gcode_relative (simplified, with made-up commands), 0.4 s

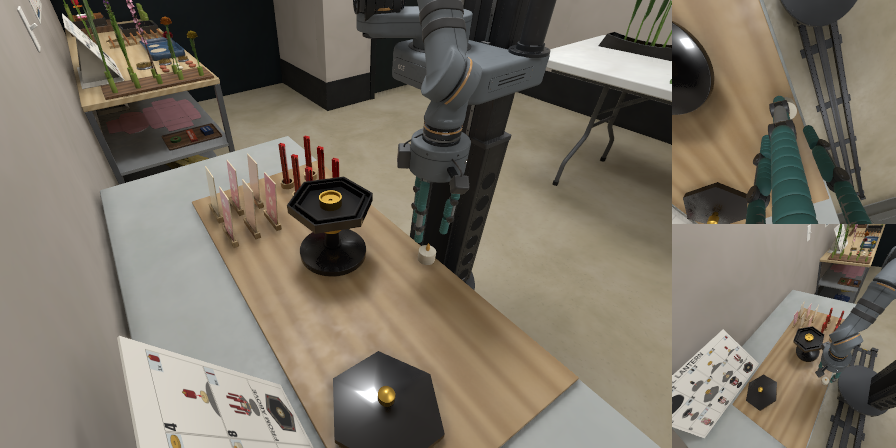R 351 313 100, 0 0 -100, -93 -37 0, 55. Base. Camera 809 722 594, -39 -67 -63, -85 53 -3

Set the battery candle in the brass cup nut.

G91 G1 X-6.5 Y5.1 Z-17.6 A-0.1 B0.1 C3.8 S54.5
